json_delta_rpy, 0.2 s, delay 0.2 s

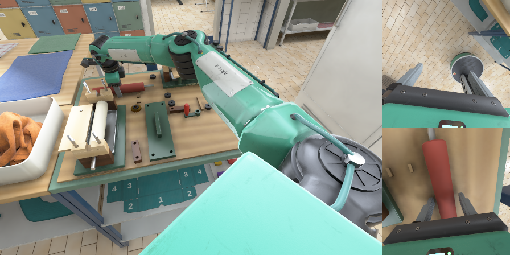R 841 -302 29, 18 -10 -98, 84 -50 20, 59. L 442 455 300, 0 0 -100, 0 -100 0, 110. Base. Head -44 47. Camera 113 -54 534, 49 -47 -73, -69 -72 0

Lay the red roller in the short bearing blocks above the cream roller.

{"right": {"position": {"x": 0.5, "y": 0.0, "z": -0.3}, "rotation": {"roll": 0.0, "pitch": 0.2, "yaw": 0.0}, "grip": 0.27}}
